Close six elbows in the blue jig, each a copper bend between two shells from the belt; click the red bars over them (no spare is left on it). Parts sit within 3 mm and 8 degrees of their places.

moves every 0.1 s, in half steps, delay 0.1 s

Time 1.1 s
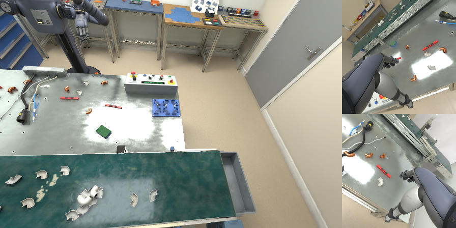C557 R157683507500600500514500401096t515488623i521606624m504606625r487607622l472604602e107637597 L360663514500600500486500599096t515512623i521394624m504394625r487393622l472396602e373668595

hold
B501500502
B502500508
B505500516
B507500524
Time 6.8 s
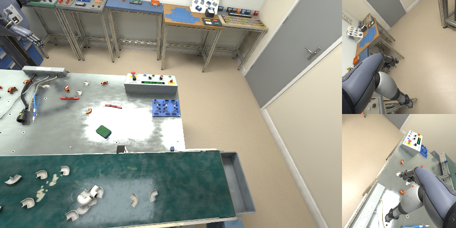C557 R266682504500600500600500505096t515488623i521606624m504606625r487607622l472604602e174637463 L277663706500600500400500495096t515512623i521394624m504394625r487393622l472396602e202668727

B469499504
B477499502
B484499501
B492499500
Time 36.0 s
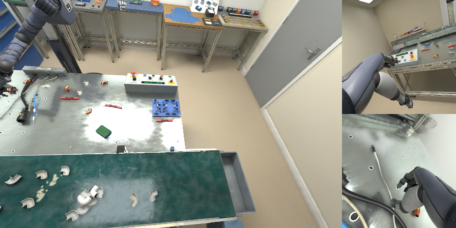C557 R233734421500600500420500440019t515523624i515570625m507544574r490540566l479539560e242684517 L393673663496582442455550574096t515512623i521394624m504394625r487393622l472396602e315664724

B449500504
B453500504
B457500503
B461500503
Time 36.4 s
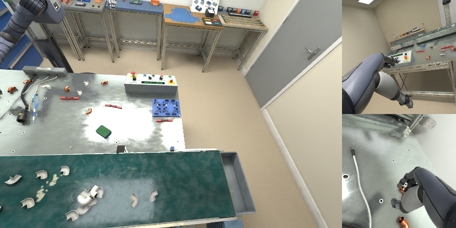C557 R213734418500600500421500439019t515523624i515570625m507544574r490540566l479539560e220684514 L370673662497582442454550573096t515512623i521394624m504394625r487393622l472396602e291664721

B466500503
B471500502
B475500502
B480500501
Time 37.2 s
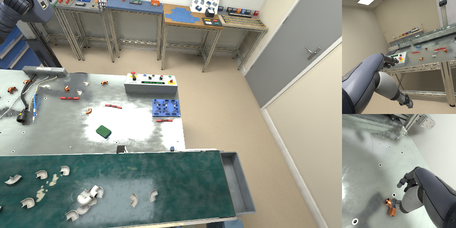C557 R194734415500600500421500438019t515523624i515570625m507544574r490540566l479539560e199684510 L349673661497582442453550573096t515512623i521394624m504394625r487393622l472396602e267664719

hold
hold
hold
R497506510
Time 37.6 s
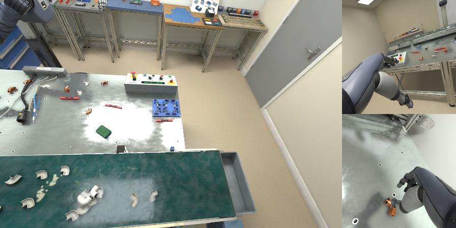C557 R195734415500600500421500438019t515523624i515570625m507544574r490540566l479539560e199684510 L350673661497581442453550573096t515512623i521394624m504394625r487393622l472396602e267664719

R498514522
R498516527
R497518525
R499530513
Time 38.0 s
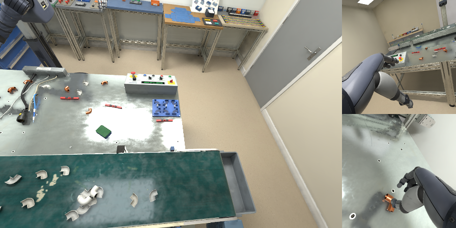C557 R194737420500600500421500438019t515523624i515570625m507544574r490540566l479539560e199685514 L350673661497581442453550573096t515512623i521394624m504394625r487393622l472396602e267664719

R500544504
R500548500
R499546498
R502536499
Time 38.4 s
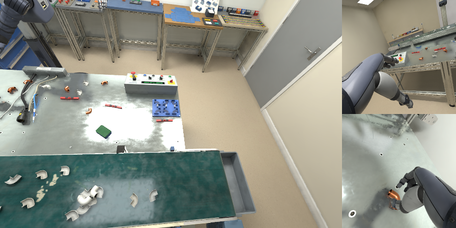C557 R194746421500600500421500438019t515523624i515570625m507544574r490540566l479539560e201688516 L350673660497582442453550573096t515512623i521394624m504394625r487393622l472396602e267664719

R500524500
R500514500
R500508500t500503500i500496500
R500506500t500510500i500495500
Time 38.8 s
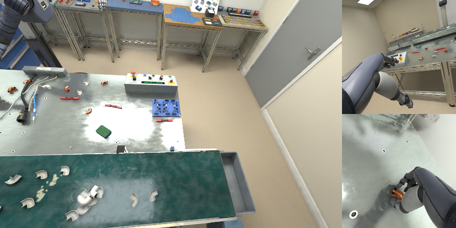C557 R194751421500600500421500438019t515523624i515570625m507544574r490540566l479539560e203689515 L350673661497581442453550573096t515512623i521394624m504394625r487393622l472396602e267664719

Ri500495500
Rt500504500i500495500
R500500500i500494500
Rt500502499i500496499
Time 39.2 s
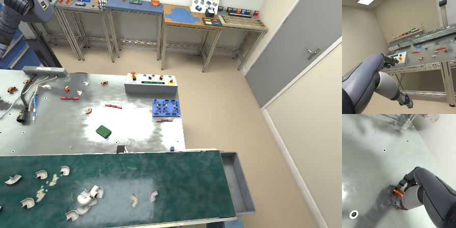C557 R194751421500600500421500438009t515531624i515565626m507544574r490540566l479539560e203690515 L350673661497581442453550573096t515512623i521394624m504394625r487393622l472396602e267664719

Rt501507498i501494498m500500497r500500497l500501498
Rt501508498l501500497
R500496500500498500500t501508498i501494498m500500497r500500497l501500497
R504474500m500500497r500500497l501501497
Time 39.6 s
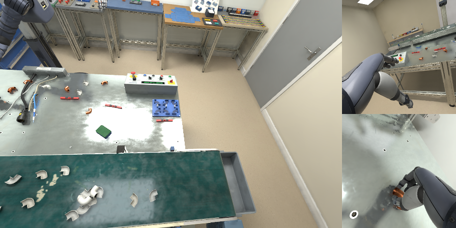C557 R194751421500600500421500438007t515531624i515564625m507544571r490540563l479539557e203690515 L350673660497582442453550573096t515512623i521394624m504394625r487393622l472396602e267664719

R513450499500496500500m500500497r500500497l500500498
R546436492500490500500m500500497r500500497l500500498
R584432483500484500500
R610448479500480500500m500500497r500501498l500501498e509496468
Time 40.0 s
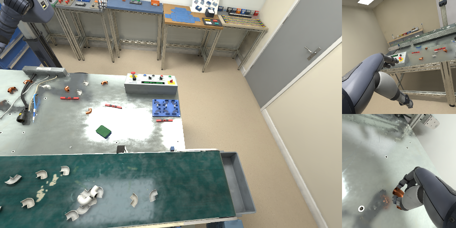C557 R201740419500600500425500434007t515532624i515564625m507544567r490540560l479539554e201688516 L350673661497581442453550573096t515512623i521394624m504394625r487393622l472396602e267664719

R623470478502478499500e520502459
R627486477502478499500e533510454
R628494476500480500500m500501499r499501499l500501499e541514451
R628498476500480500500e546514449
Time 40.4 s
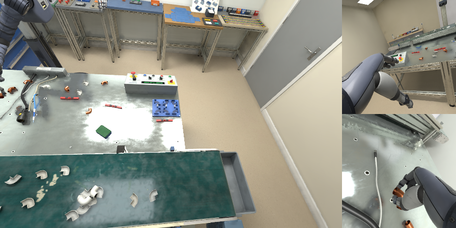C557 R229734415500600500437500422007t515532624i515564625m507544565r490541558l479540553e205689507 L350673660497582442453550573096t515512623i521394624m504394625r487393622l472396602e267664719

R628500476499480498500e553512449
R627504477499480498500e557510449
R623506478500480500500e560508450
R613510480500480500500e560506456
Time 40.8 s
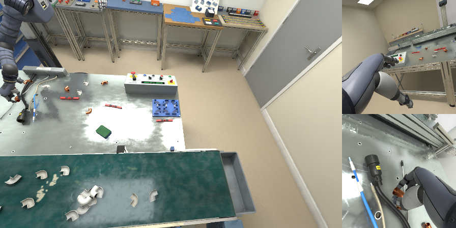C557 R257735410500600500449500414008t515532624i515564625m507545564r490542558l478541552e217691496 L350673660497582442453550573096t515512623i521394624m504394625r487393622l472396602e267664719

R595514483500484500500e553504466
R566512488499490498500
R538508493499494498500
R516504498500496500500
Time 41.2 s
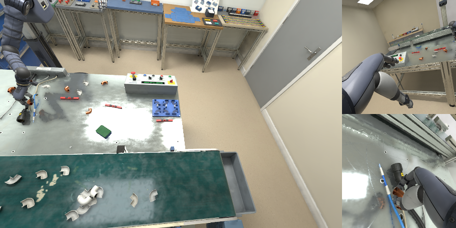C557 R276737406500600500459500409008t515532624i515564625m507545564r490542558l478541552e229692488 L350673660497582442453550573096t515512623i521394624m504394625r487393622l472396602e267664719

hold
hold
hold
B501500500
B505500500
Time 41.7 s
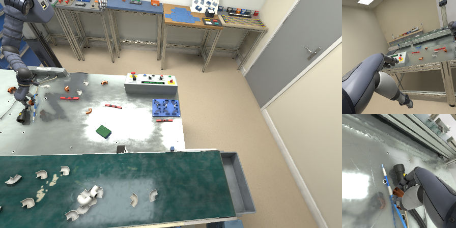C557 R277738406500600500460500408008t515532624i515564625m507545564r490542558l478541552e230693487 L350673660497582442453550573096t515512623i521394624m504394625r487393622l472396602e267664719

R502500499 B510500500
B515500499
B520500499
B525500498
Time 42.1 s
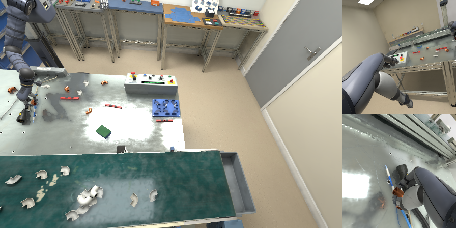C557 R282738407500600500460500409008t515532624i515564625m507545564r490542558l478541552e234693488 L355673661497582442453550573096t515512623i521394624m504394625r487393622l472396602e271664719

B530500498
B535500498
B539500498
B543500497
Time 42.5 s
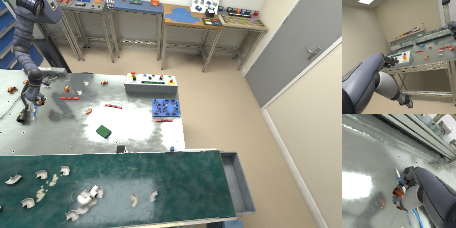C557 R295738408500600500459500409008t515532624i515564625m507545564r490542558l478541552e247693490 L369673662497582442454550573096t515512623i521394624m504394625r487393622l472396602e285664721

B548500497
B552500497
B555500497
B558500496
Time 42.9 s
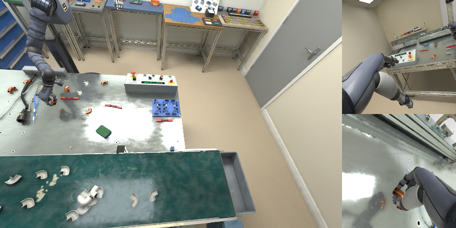C557 R315738411500600500458500409008t515532624i515564625m507545564r490542558l478541552e267693492 L391673664496582442454550573096t515512623i521394624m504394625r487393622l472396602e307664723

B561500496
B564500496
B567500496
B569500496
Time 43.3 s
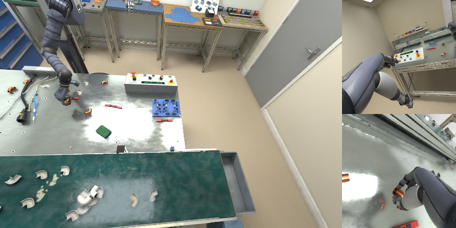C557 R340738414500600500457500409008t515532624i515564625m507545564r490542558l478541552e292693495 L420673666496582442455550574096t515512623i521394624m504394625r487393622l472396602e335664726

B570499496
B571499496
B572500497
B573500498
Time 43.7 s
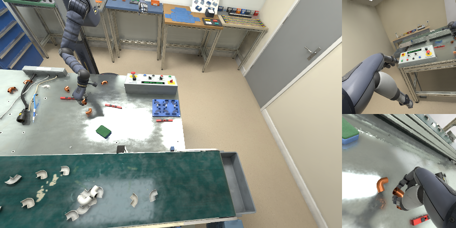C557 R369738416500600500456500410008t515532624i515564625m507545564r490542558l478541552e322693499 L452673668495582442456550575096t515512623i521394624m504394625r487393622l472396602e368664729

B573500496
B573500496
B572500496
B571499495
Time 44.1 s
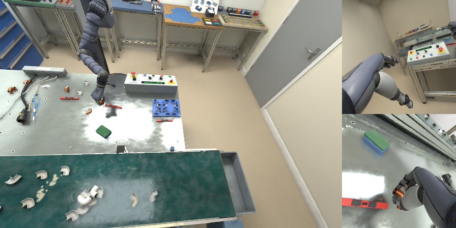C557 R400738419500600500455500410008t515532624i515564625m507545564r490542558l478541552e353693502 L485673670494582442457550575096t515512623i521394624m504394625r487393622l472396602e401664732

B570499495
B569500498
B567500499
B564500497
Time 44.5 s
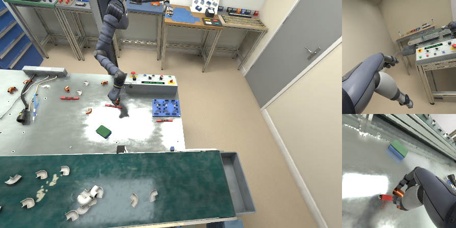C557 R429738421500600500454500411008t515532624i515564625m507545564r490542558l478541552e383693504 L517673671494582442458550576096t515512623i521394624m504394625r487393622l472396602e434664734

R498498501 B561500496
B558500496
B555500496
B552500497
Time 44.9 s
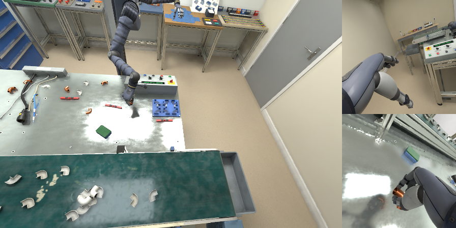C557 R454738423500600500453500412008t515532624i515564625m507545564r490542558l478541552e410692507 L544673671493582442458550576096t515512623i521394624m504394625r487393622l472396602e463664735

B548500497
B544500497
B540500498
B535500498
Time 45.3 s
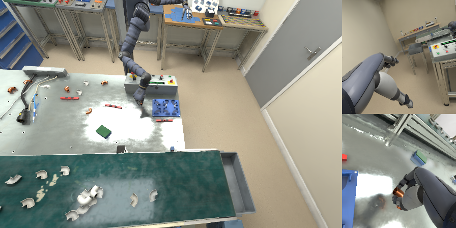C557 R473738424500600500453500412008t515532624i515564625m507545564r490542558l478541552e430692508 L566673672492581443459550576096t515512623i521394624m504394625r487393622l472396602e485664736

B530500498
B525500499
B520500499
B515500499
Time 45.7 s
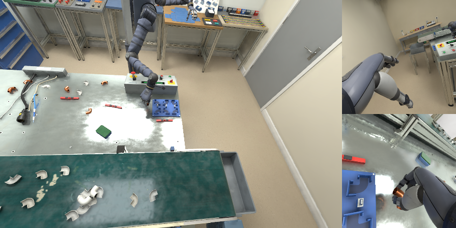C557 R485738424500600500452500412008t515532624i515564625m507545564r490542558l478541552e444692509 L579673672492581443459550576096t515512623i521394624m504394625r487393622l472396602e500664737

B511500500
hold
hold
hold
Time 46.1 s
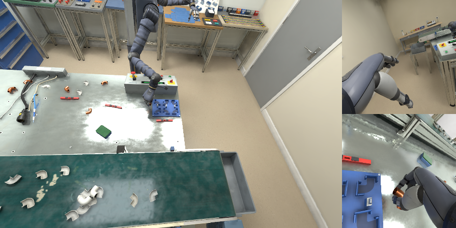C557 R489738424500600500452500412008t515532624i515564625m507545564r490542558l478541552e449692509 L583673672492581443459550577096t515512623i521394624m504394625r487393622l472396602e505664737

hold
hold
hold
hold
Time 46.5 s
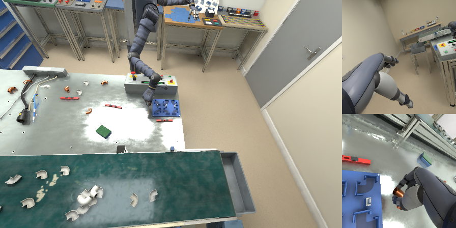C557 R488738424500600500452500412008t515532624i515564625m507545564r490542558l478541552e448692509 L582673672492582443459550576096t515512623i521394624m504394625r487393622l472396602e505664737

hold
R496502501
R488518507
R481534512
